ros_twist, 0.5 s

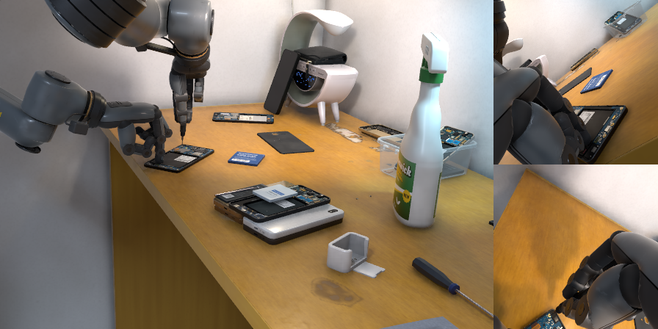R 554 -101 64, 0 0 -100, 62 78 0, 0, tips 17 38 123, 24 53 124, 6 56 124, -14 43 56. L 464 -154 16, 46 -13 -88, -85 23 -48, 0, tips 23 -44 81, 23 -40 120, 6 -44 75, -13 -40 67. Base. Camera -174 -1048 377, 65 68 -32, 73 -68 4

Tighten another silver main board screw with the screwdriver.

right_twist: {linear: {x: 0.008, y: -0.009, z: 0.000}, angular: {x: 0.02, y: 0.00, z: -1.96}}
right_gripper: {position: 0.000}
right_thumb: {thumb_x: 0.000, thumb_y: 0.000, thumb_z: 0.000}
right_index: {index_x: 0.000, index_y: 0.000, index_z: 0.000}
right_middle: {middle_x: 0.000, middle_y: 0.000, middle_z: 0.000}
right_ring: {ring_x: 0.000, ring_y: 0.000, ring_z: 0.000}
left_twist: {linear: {x: 0.000, y: 0.000, z: 0.000}, angular: {x: 0.00, y: 0.00, z: 0.00}}
left_gripper: {position: 0.000}
left_thumb: {thumb_x: 0.000, thumb_y: 0.000, thumb_z: 0.000}
left_index: {index_x: 0.000, index_y: 0.000, index_z: 0.000}
left_middle: {middle_x: 0.000, middle_y: 0.000, middle_z: 0.000}
left_ring: {ring_x: 0.000, ring_y: 0.000, ring_z: 0.000}
cmd_vel: {linear: {x: 0.000, y: 0.000}, angular: {z: 0.000}}
